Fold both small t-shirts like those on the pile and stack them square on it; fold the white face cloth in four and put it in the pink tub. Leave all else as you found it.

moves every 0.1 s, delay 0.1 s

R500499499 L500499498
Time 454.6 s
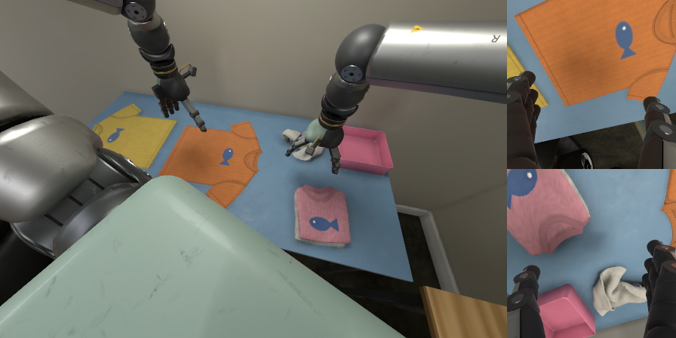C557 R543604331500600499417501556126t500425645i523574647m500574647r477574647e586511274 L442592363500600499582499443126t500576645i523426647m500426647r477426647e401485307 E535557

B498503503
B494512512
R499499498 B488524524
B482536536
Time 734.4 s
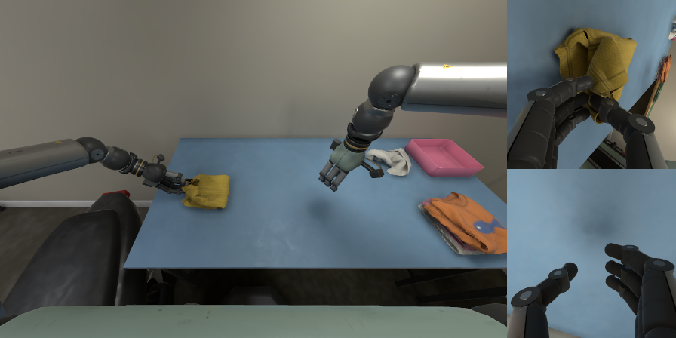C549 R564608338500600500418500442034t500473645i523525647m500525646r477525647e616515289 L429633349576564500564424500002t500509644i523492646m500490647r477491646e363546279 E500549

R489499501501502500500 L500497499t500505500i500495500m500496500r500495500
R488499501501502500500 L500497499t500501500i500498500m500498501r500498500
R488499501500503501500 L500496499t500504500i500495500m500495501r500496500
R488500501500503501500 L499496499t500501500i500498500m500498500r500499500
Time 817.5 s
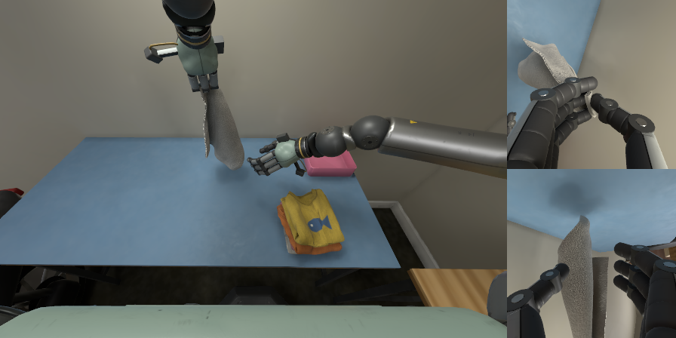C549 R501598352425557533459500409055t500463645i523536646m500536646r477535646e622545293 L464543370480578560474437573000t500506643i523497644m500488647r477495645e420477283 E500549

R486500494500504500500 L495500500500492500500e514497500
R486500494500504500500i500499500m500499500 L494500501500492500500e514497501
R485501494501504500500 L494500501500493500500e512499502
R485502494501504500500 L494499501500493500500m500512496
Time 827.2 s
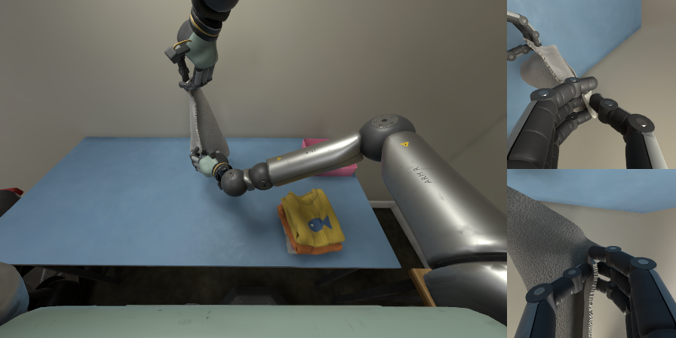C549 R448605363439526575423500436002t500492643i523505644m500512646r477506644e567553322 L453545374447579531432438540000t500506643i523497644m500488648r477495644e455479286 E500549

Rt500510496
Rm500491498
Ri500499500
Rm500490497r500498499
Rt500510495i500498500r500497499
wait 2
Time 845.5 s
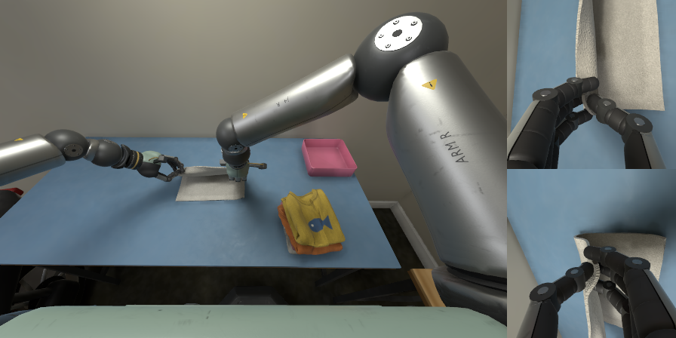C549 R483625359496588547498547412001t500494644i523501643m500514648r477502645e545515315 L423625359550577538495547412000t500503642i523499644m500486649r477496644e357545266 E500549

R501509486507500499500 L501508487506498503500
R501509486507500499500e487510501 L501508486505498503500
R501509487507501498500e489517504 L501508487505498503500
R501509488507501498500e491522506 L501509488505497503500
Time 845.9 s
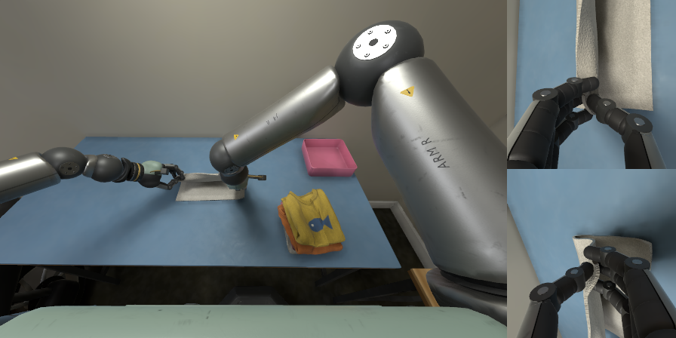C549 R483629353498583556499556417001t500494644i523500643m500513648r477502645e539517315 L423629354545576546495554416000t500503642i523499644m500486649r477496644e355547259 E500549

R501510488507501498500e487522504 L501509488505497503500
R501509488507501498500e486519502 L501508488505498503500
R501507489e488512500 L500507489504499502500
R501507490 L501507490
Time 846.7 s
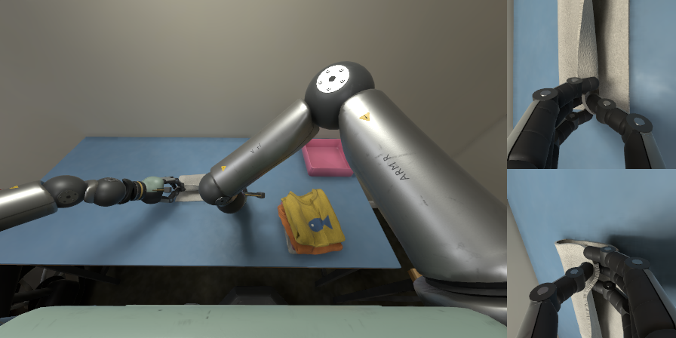C549 R483636345501577564500564423001t500494644i523500643m500513648r477502645e531528317 L423636346540574554496560420000t500503642i523499644m500486649r477496644e353551251 E500549

R501504493 L501504494
R501503496 L501503495
R501502498 L500502497
hold
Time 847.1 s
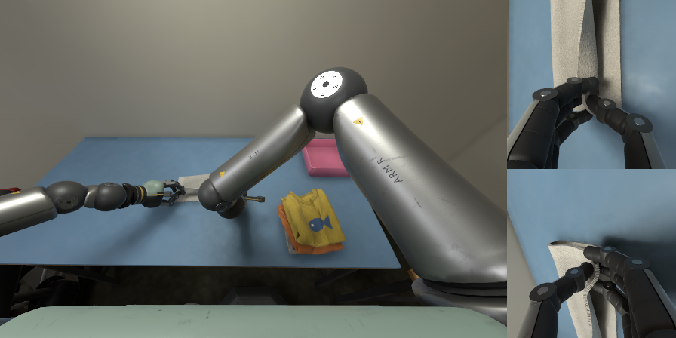C549 R483638343501577564500564423001t500494644i523500643m500513648r477502645e530530317 L423638344540574554496560420000t500503642i523499644m500486649r477496644e353551250 E500549

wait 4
R501498499
hold
hold
hold
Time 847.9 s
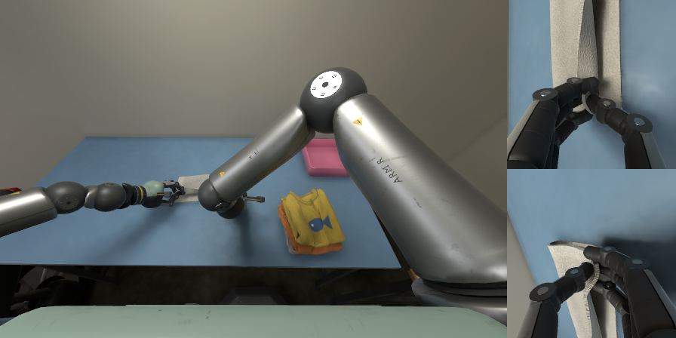C549 R483638343501577564500564423001t500494644i523500643m500513648r477502645e530530317 L423638344540574554496560420000t500503642i523499644m500486649r477496644e353552250 E500549

R501498499t500510495i500501500m500487496r500499499 L501498499t500493497i500499501m500514495r500501500
Rt500504498i500504502m500490497r500502501 Lt500499499i500496501m500510496r500499501
R501497499t500495501i500510503m500497499r500509502 L501497498t500508502i500490502m500503497r500493502
R501496498i500508503m500496499r500507502 L501497498t500507503i500492503m500504498r500495502
R501495498t500492501i500509502m500500498r500509501 L501496498t500511503i500491502m500501498r500492502
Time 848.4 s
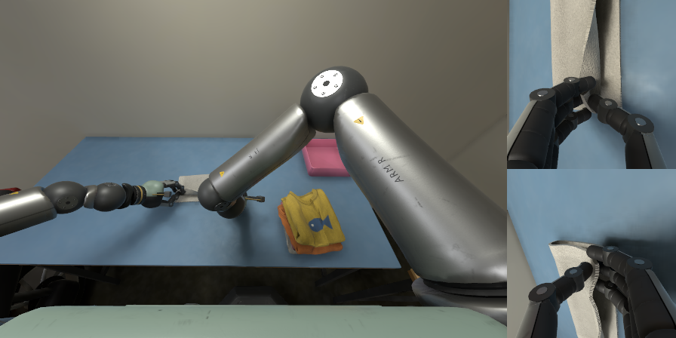C549 R483638343501577564499564423003t500492644i523506645m500513648r477507646e530530317 L423638344540574554496560420002t500506643i523494645m500487648r477493646e353551250 E500549

R501495498t500495501i500503501m500498499r500503501 L501496498i500496501m500501499r500497501
R501496498501500500500t500493500i500505500m500502498r500504500 L501497498t500509501i500495500m500497499r500495500
R501497498t500498500i500502500m500501500r500501500 L501497499t500502500i500499500m500499500r500499500
R501497499t500496500i500505500m500505500r500504500 L501497499t500503500i500496500m500496500r500496500
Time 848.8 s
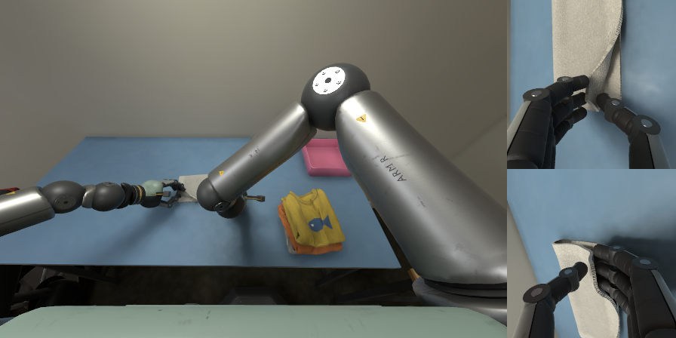C549 R483636343501576565500565424008t500485645i523512647m500512646r477512647e530529316 L423637343540574554496560420011t500516645i523487646m500488646r477487647e353551249 E500549

Rt500499500i500502500m500503501r500502500 Lt500500499i500498500m500498500r500498500
Rt500496500i500505500m500505500r500505500 Lt500504500i500495500m500495500r500495500
Rt500493500i500507500m500507500r500507500 Lt500507500i500492500m500492500r500493500
Rt500490500i500510500m500510500r500510500 Lt500510500i500490500m500490500r500490500
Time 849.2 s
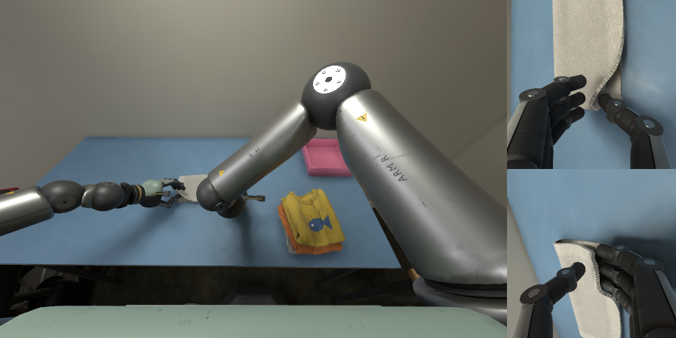C549 R483635343501576565500565424015t500482645i523516647m500516646r477516647e530528316 L423637343540574554496560420016t500518645i523484646m500484646r477484647e353551249 E500549

hold
Rr500506500
Rt500497500i500503500r500503500
Rm500501500 Li500499500
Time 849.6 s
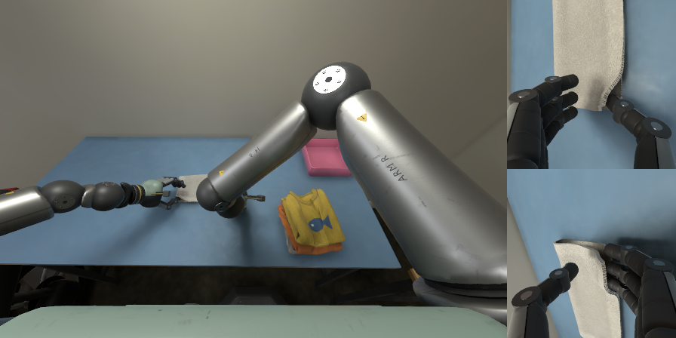C549 R483635343501576565500565424033t500474645i523525647m500525647r477525647e530529316 L423636343540574554496560420034t500526645i523475646m500475646r477475647e353551249 E500549

Rm500501500 Lt500501500i500499500m500499500r500499500
Rt500499500
R501499498 L501498499499501500500
R501498497498500500500 L501498497498501501500
R500498495496500501500 L500498495498501503500
R501498492495500501500 L499497492498502504500
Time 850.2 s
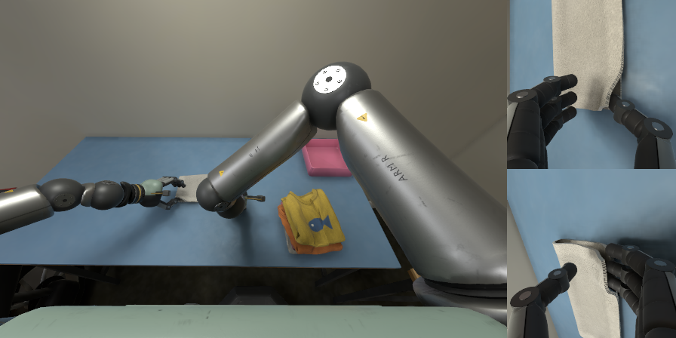C549 R483635342501577564500564423035t500473645i523526647m500526647r477526647e531528316 L423636343540575553495559419035t500527645i523474647m500474646r477474647e353551249 E500549

R502497488496500500500 L499497489497502504500
R502496486496500500500 L498497486497501503500
R501496486495500500500 L497496485497501503500
R501496487495500500500 L497495486497502503500
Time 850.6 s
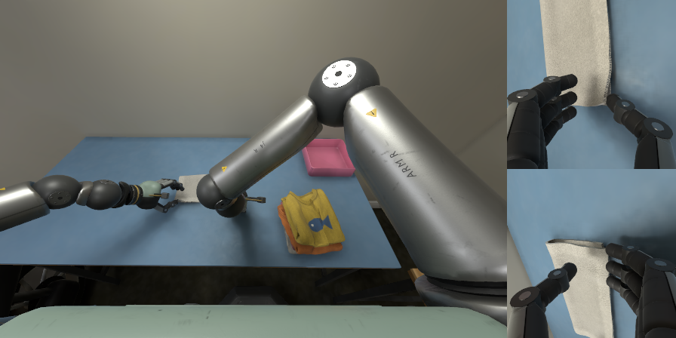C549 R483635338501581558499558419035t500472645i523526647m500526647r477526647e533527317 L422636339537579549490556417035t500527645i523474647m500474646r477474647e353551247 E500549

R502496488496500500500 L498495488497502504500
R502496491496500500500 L498496491497501504500
R502495494495500501500 L497496494497502503500
R503495497495503502500 L497495497497505504500
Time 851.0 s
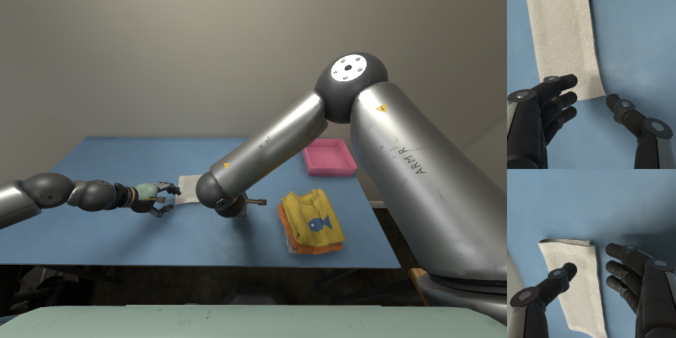C549 R483633333501585553499553415035t500472645i523526647m500526647r477526647e535526317 L421634334534583544485551415035t500527645i523474647m500474646r477474647e352551245 E500549

R503494499495505502500m500501500r500501500 L498494500497509505500
R503493500495506502500 L498493502497510505500
R504491501495506503500 L497493502498510506500
R505490502495506503500 L497492502498510506500
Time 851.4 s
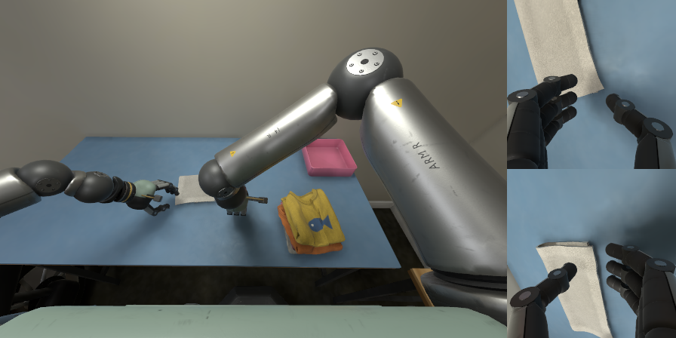C549 R484631333501589546493546411036t500472645i523526647m500526647r477526647e540524318 L419632333533587537472546416035t500527645i523474647m500474646r477474647e353549248 E500549

R505489502495506503500 L497490503498511506500
R505488502495506503500 L497490503497510505500
R506487503495506503500t500499500i500501500 L496490504497510505500
R507487503495507503500 L496490504498510506500
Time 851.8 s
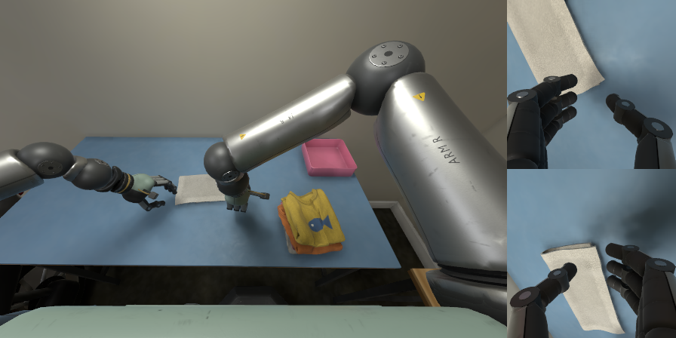C549 R486626334501592539482538409036t500472645i523526647m500526647r477526647e547523319 L417629335531591529456540420035t500527645i523474647m500474646r477474647e354547254 E500549

R507487503495507503500e513494499 L497489504498510506500
R507487503495506502500e511492498 L497489504497510506500
R507486503496506502500m500501500r500501500e512493498 L496489505498510506500
R507486503496506503500e512489496 L496489505498511505500
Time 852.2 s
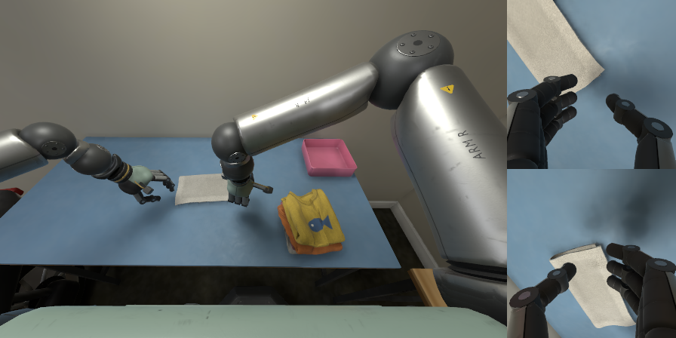C549 R489621335501595531472530409037t500472645i523527647m500526647r477526647e553520318 L415625337527594521440533427035t500527645i523474647m500474646r477474647e355544261 E500549

R507486503495506503500e511485494 L497489504497511505500
R507485503495506503500e511488495 L497489505497510506500
R507486503495506503500t500499500i500501500e512495498 L497489505498510506500
R506487504495506503500e512498499 L498489505498510506500
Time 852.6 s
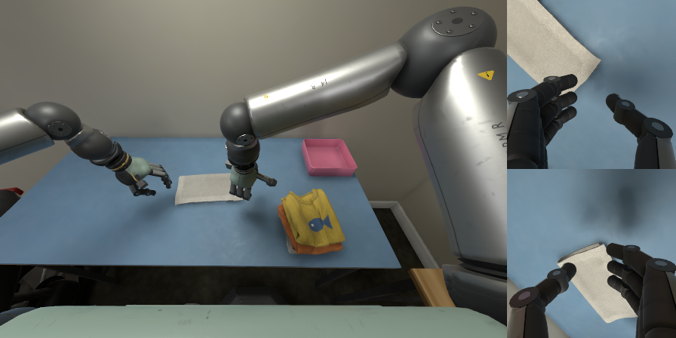C549 R491615337500597525462523410038t500472645i523527647m500527647r477527647e559514316 L413620339522597513427525436035t500527645i523474647m500474646r477474647e358540268 E500549

R506489503495506503500e511499499 L498491504498510505500
R506489502495506503500 L498492503498510505500e510484515
R506489502495506503500 L498492503497510506500e512480517
R506490502495506503500 L498491503498510506500e513481516
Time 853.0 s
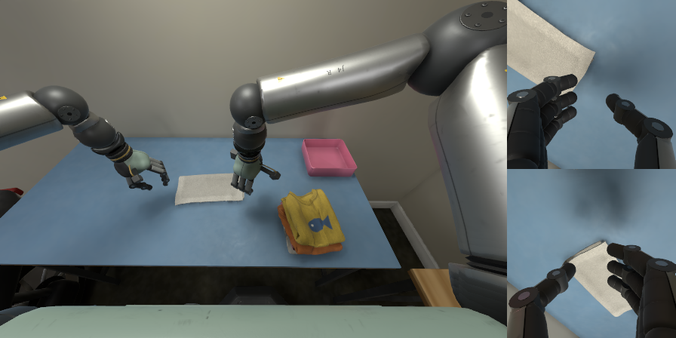C549 R493610338497599517453514413038t500471645i523527647m500527647r477527647e564513315 L412617341516598507416517448035t500527645i523474647m500474646r477474647e362535274 E500549

R505492502495506503500 L499493502498510506500e512482514
R504493501495506502500 L499494502498510506500e513485515
R503495501495506502500 L500496501498510505500
R502497500 L500497500498506503500
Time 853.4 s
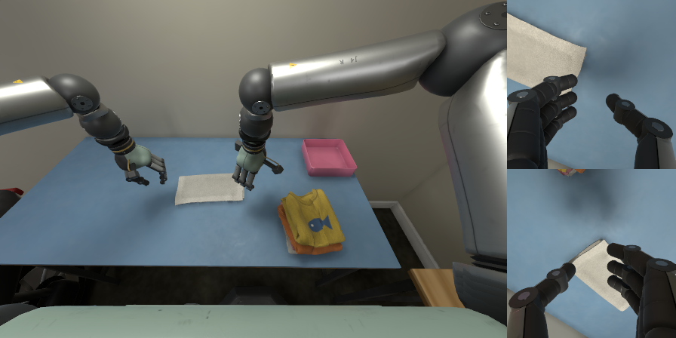C549 R495607339494599510445505417038t500471645i523527647m500527647r477527647e568513315 L410614342508600502408508462035t500527645i523474647m500474646r477474647e366527280 E500549

hold
hold
hold
hold
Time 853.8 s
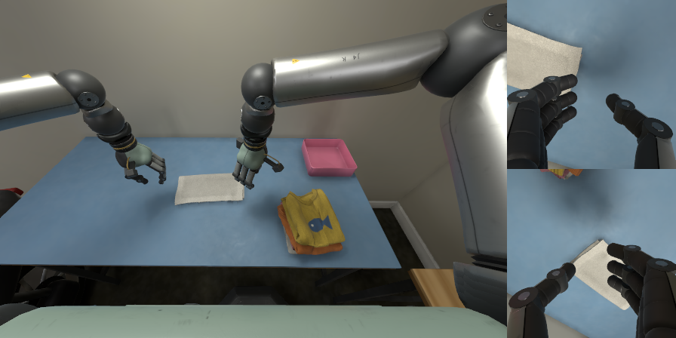C549 R495606339494600507442502418038t500471645i523527647m500527647r477527647e569514314 L410613343505600499406505466035t500527645i523474647m500474646r477474647e368526282 E500549

L504502501501503500500
L506506503501505500500
L507509504501506499500
L509510506501506499500
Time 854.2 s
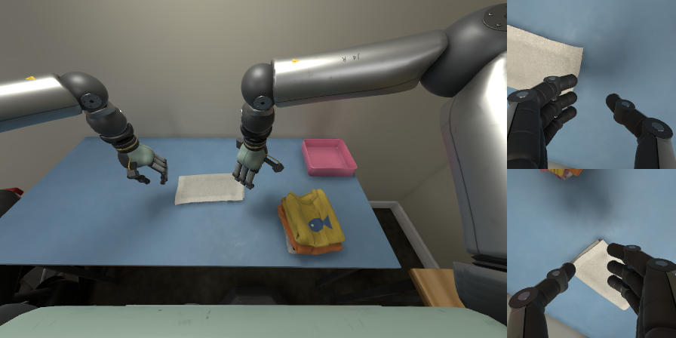C549 R495606339494600507442502418038t500471645i523527647m500527647r477527647e569513315 L411615343505600500405505470035t500527645i523474647m500474646r477474647e369526283 E500549

L510512507501506499500
L511514508501506500500
L511515507501506500500
L511514507501506499500
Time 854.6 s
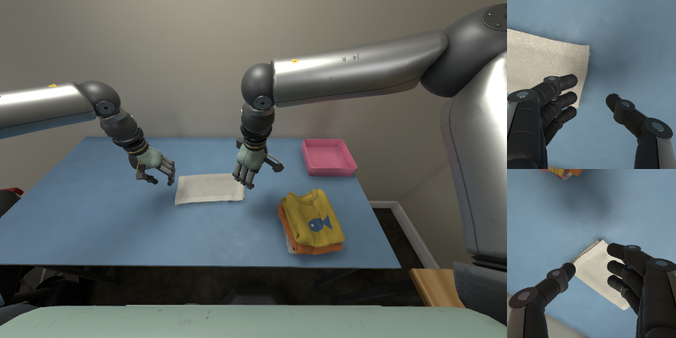C549 R495606339494600507442502418038t500471645i523527647m500527647r477527647e569513315 L415621347507600500402507479035t500527645i523474647m500474646r477474647e371528287 E500549

L510514507501506499500
L509514506501506499500t500499500
L507514504501506499500i500501500m500501500r500501500
L505512502501505499500
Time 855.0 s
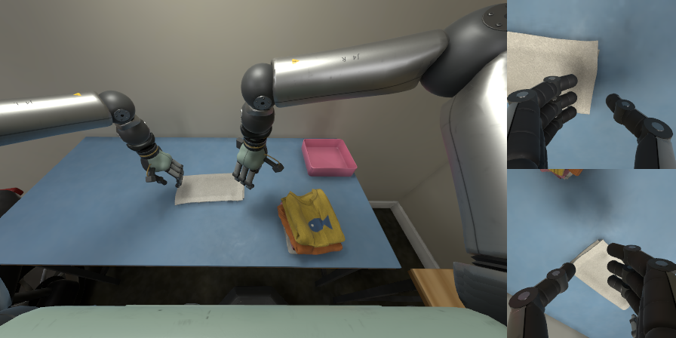C549 R495606339494600507442502418038t500471645i523527647m500527647r477527647e569513314 L419628350508600501401508488035t500527645i523474647m500474646r477474647e374531291 E500549

L504511500e505502506
L503510499
L502510499
L501510499
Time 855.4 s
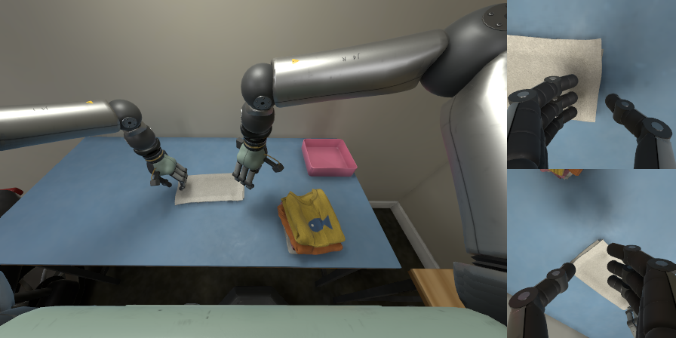C549 R495606339494600507442502418038t500471645i523527647m500527647r477527647e569513314 L421633351509600501401509493034t500526645i523475646m500475646r477475647e375532293 E500549

L501510499
L502509499
L502508499
L501507499
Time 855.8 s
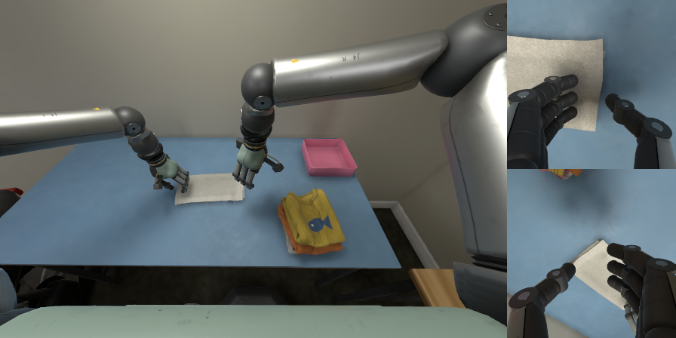C549 R495606339494600507442502418038t500471645i523527647m500527647r477527647e569513314 L421638351509600501401509493034t500526645i523475646m500475646r477475647e376534294 E500549

L501505499
L501504499
L501502499
hold
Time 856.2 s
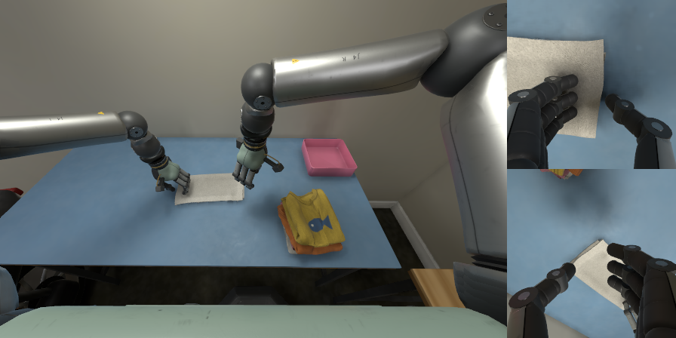C549 R495606339494600507442502418038t500471645i523527647m500527647r477527647e569513314 L421641351509600501401509493034t500526645i523475646m500475646r477475647e376536295 E500549

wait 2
L501500499
L501501499
L502501499
L502501499
